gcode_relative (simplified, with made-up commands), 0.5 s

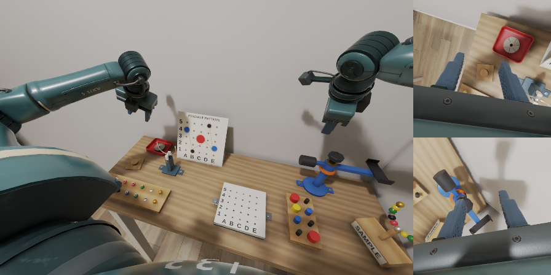R 604 -33 264, 49 -8 -87, 87 5 49, 50. L 389 524 213, 16 47 -87, 36 -85 -39, 53. Base. Head 33 39. Camera 101 47 513, 65 42 -63, 55 -84 0

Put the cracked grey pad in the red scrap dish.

M2
